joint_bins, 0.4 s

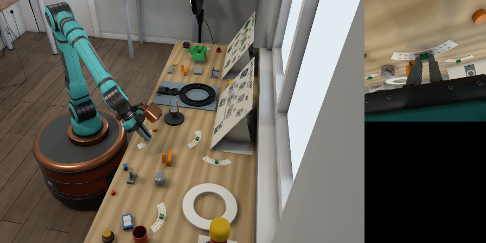R joints 63 -1 115 31 40 -53, 432 -557 71, 51 -28 -81, 48 88 0, 15. Camera 426 -1578 1029, 12 75 -65, 99 -16 0

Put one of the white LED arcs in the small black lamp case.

111 120 113 119 152 135 0
